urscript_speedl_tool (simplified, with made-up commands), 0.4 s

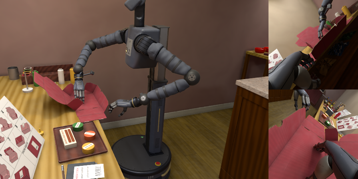R -364 685 1503, -1 100 -3, 25 -3 -97, 96, tips 15 -12 122, 21 106 124, 4 106 125, -13 107 121, -28 104 102. L -106 690 1312, -50 87 6, 86 50 -12, 47, tips 15 -16 124, 21 -77 125, 4 -77 125, -12 -79 122, -28 -81 109. Base. Camera 1480, 1 37 93, 100 -2 0

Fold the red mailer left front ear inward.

right: speedl(in_tool([0.000, 0.000, 0.000, 0.00, 0.00, 0.00]), a=5)
right: rq_move(23)
right: set_thumb([0.000, 0.000, 0.000])
right: set_index([0.000, 0.000, 0.000])
right: set_middle([0.000, 0.000, 0.000])
right: set_ring([0.000, 0.000, 0.000])
right: set_little([0.000, 0.000, 0.000])
left: speedl(in_tool([0.147, -0.029, 0.016, -0.05, 0.03, 0.04]), a=5)
left: rq_move(131)
left: set_thumb([0.000, 0.000, 0.000])
left: set_index([0.000, 0.000, 0.000])
left: set_middle([0.000, 0.000, 0.000])
left: set_ring([0.000, 0.000, 0.000])
left: set_little([0.000, 0.000, 0.000])
set_base([0.000, 0.000, 0.000])
